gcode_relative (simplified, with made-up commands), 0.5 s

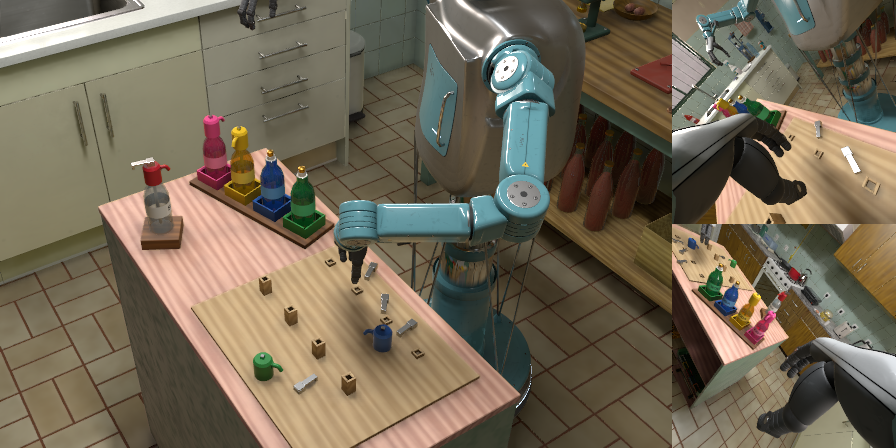R 462 -418 1164, 1 0 -100, 76 65 1, 67, tips 15 5 124, 21 88 125, 4 87 125. L 413 378 1009, 1 0 -100, 1 100 0, 48, tips 15 -15 124, 24 -78 126, 7 -78 125. Base. Camera 701 1539 2098, -17 -75 -63, -98 22 0

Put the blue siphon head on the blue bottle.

T1 G91 G1 X0.0 Y0.0 Z0.0 A0.0 B0.0 C0.0 S67.3
T2 G91 G1 X-32.4 Y90.7 Z-37.8 A-0.2 B0.2 C-6.9 S48.8
